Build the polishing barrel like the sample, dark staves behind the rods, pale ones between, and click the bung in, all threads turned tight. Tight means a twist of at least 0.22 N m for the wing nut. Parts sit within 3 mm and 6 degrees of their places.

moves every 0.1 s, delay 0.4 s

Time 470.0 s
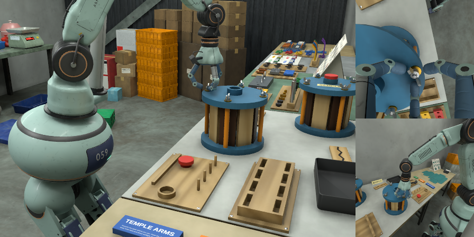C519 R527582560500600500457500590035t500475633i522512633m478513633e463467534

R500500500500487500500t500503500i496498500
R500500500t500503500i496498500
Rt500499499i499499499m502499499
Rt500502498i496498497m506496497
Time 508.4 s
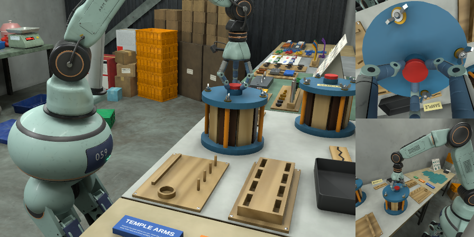C519 R550576552501600502593498538040t500473645i525515645m476514644e474474533

R500503500
R500499500
R500498500
hold
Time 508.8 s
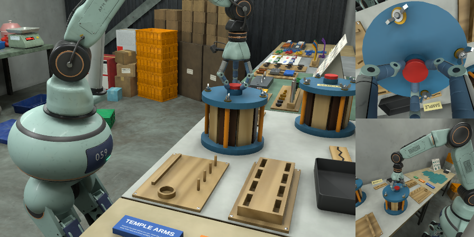C519 R550576552501600501592499538040t500473645i525515645m476514644e474474533

hold
Rt500519492i476486488m524486488
Rt500499500i499500500m501500500
Rt500498500i501501500m499501500
Rt500496500i503502500m497502500
Rt500494500i505503500m495503500
Rt500493501i506503500m494503500
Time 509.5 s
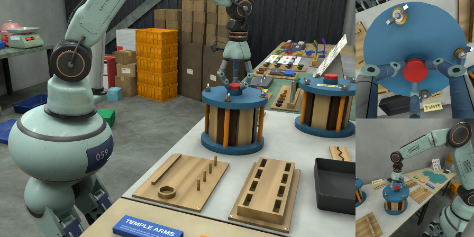C519 R550575552500600501592499538041t500472645i525515646m475514645e474474533

Rm495502501
hold
hold
hold
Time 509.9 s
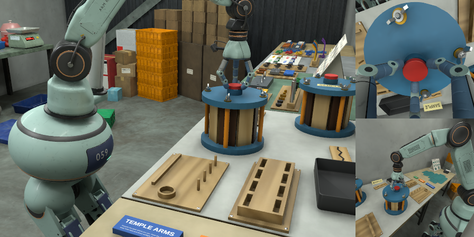C519 R550575552500600501592499538050t500468645i528517646m472517646e474474533

R500493500t500487500i510506500m489506500
R500484500t500484500i513507500m487508500
R500471500t500487500
R501459500i506503500
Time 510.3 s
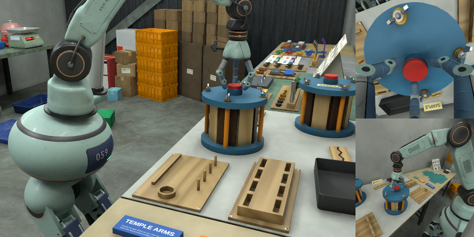C519 R549575552500600501593499538060t500463646i533519646m467519647e474474533

R500453501
R500456501
R500466500
R501478500
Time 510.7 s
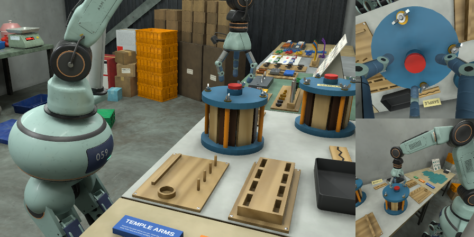C519 R550566551500600501593499538087t500448646i545526646m456526647e471472532

R500491500
hold
hold
hold
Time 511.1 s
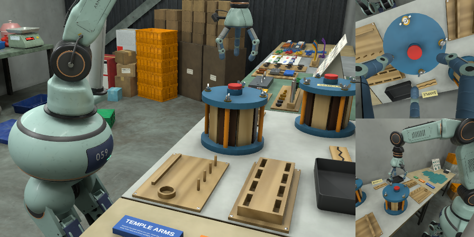C519 R549549552501600501592499538090t500447646i546526646m454526647e467469531

hold
hold
hold
hold
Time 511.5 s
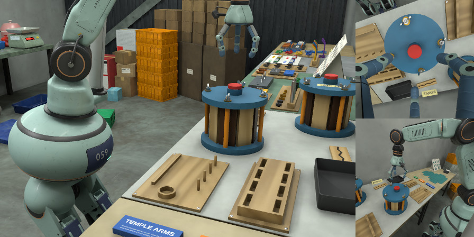C519 R549547552500600501592499538090t500447646i546526646m454526647e466469531

hold
hold
hold
hold
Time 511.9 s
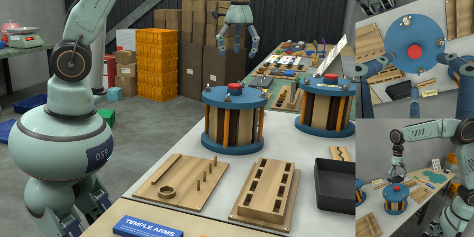C519 R549548552500600501592499538090t500447646i546526646m454526647e466469531

done
